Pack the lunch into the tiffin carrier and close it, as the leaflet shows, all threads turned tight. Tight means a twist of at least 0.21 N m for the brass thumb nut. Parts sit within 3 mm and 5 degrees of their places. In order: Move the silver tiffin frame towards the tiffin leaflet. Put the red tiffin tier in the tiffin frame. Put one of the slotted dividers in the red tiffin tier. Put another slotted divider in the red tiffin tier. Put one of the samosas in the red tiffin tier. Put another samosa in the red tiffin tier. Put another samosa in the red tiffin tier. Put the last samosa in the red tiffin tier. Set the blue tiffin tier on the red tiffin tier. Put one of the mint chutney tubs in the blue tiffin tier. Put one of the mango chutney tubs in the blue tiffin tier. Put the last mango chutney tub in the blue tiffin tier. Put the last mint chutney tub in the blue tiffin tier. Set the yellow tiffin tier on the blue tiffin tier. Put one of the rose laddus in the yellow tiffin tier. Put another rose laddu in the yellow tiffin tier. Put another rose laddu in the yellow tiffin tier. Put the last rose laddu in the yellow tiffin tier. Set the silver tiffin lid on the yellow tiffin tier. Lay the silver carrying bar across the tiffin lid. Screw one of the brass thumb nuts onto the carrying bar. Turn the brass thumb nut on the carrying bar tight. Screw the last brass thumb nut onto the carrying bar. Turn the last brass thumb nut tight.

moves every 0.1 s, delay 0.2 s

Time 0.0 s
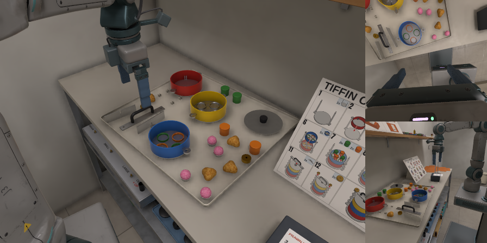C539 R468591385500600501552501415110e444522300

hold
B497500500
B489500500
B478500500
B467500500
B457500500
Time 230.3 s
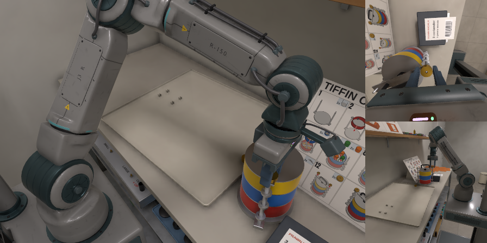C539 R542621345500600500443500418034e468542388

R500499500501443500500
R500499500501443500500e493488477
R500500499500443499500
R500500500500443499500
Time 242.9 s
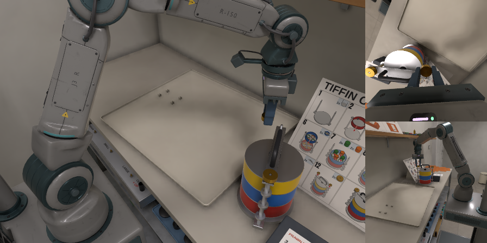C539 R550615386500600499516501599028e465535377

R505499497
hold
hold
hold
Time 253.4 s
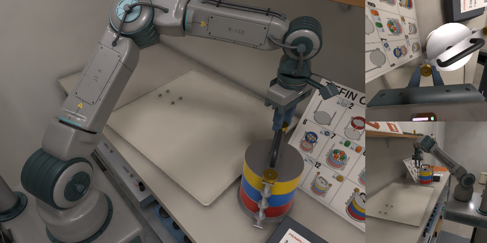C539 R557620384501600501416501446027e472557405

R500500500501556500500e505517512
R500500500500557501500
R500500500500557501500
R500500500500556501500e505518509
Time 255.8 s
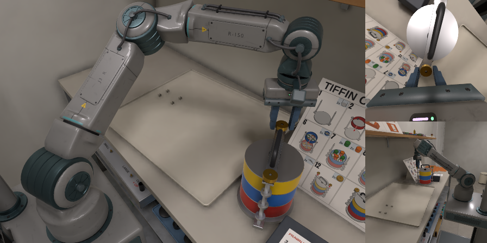C539 R557620384500600501400500499034e473564410

R500500499500443500500
R500499500500443500500e498484485
R500499500500443499500
R500500500500442499500e498486485
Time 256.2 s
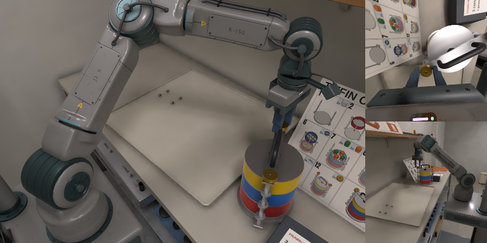C539 R557620384500600501435501424034e472556404

R500500499500442500500
R500500500499443500500
R500500500499443499500e499488483
R500500500500443499500
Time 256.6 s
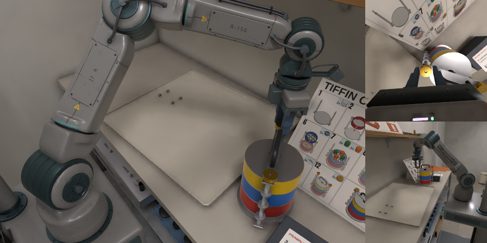C539 R557620384500600501515501401034e471550397

R500500500500443500500e500490484
R500500500500443500500
R500500500500443500500
R500499500500447499500e501492485
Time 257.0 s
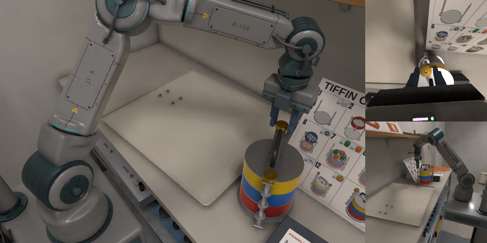C539 R557620384500600501584500446034e471545389

R500499500500466499500
R499500501500488500493
hold
R501500499500500500493
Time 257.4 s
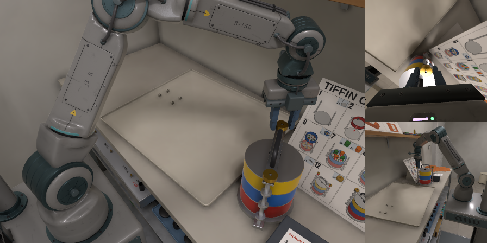C539 R557620384501600501600499505034e471541383

hold
R500500499500504500500
R500501500500524500493
R500501500500546500504e499507514
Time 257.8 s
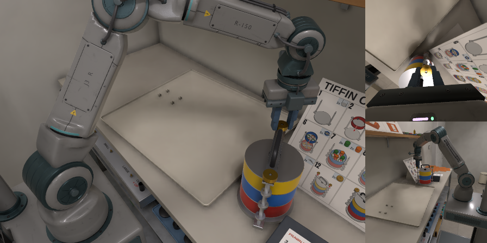C539 R557620384501600501600499505028e471541383

R500501500500556500500
R500501500500558501500e500510518
R500501500500558501500
R500500500500558501500e500513519
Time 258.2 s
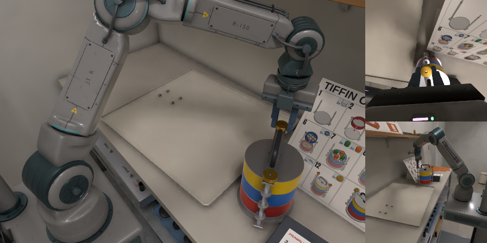C539 R557620384501600501582500443027e470543388

R500500500500558501500
R500500500500557501500e501515519
R499500500500557500500
R499500500500557500500
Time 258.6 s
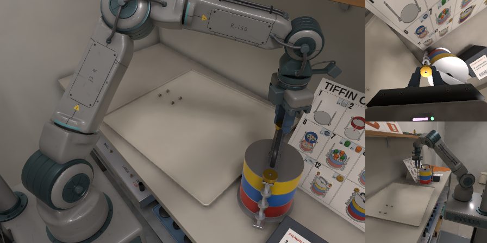C539 R557620384500600501510501401027e471549395

R499500500500557500500e503517517
R500500500500558500500
R500500500501558501500
R500500500501557500500e504518515
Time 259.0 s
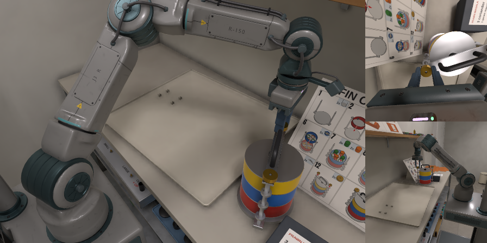C539 R557620384501600501432501427027e471555403

R500500501500557500500
R500500501500557500500
R500500501500557501500e505518511
R500500501500557501500
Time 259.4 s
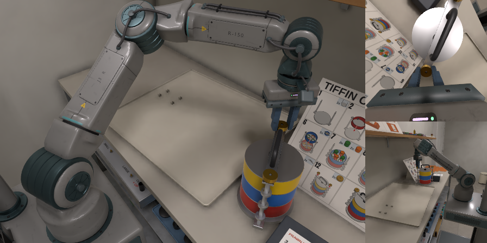C539 R557620384501600501400501504027e473562409

R500500501500558501500e505518510
R500500501500558500500
R500500501500557500500e505517508
R500500501500553500500
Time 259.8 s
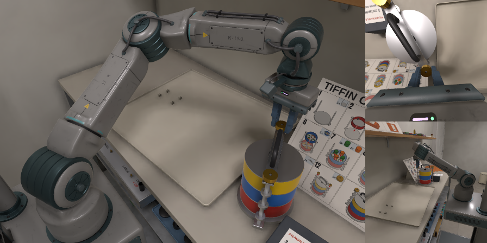C539 R557621384501600501438500578027e475570414

R500500501501534500500
hold
hold
hold
